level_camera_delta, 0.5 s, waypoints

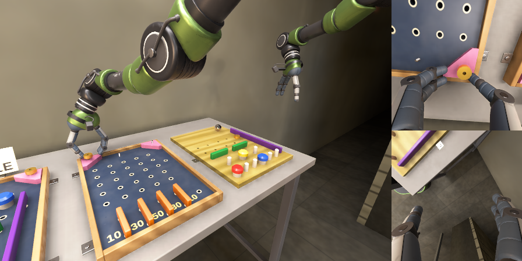R 419 151 837, 0 100 0, -5 0 100, 126, tips 0 -75 146, 12 74 147, -12 74 147. L -361 297 563, 0 100 0, -81 0 -58, 38, tips 0 30 146, 12 -25 146, -12 -25 147. Base. Camera 336, 0 36 93, 100 0 0

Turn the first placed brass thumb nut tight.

R501500502500500500500 L535499498500500500495t500494499i500500500m500499500 B500500499
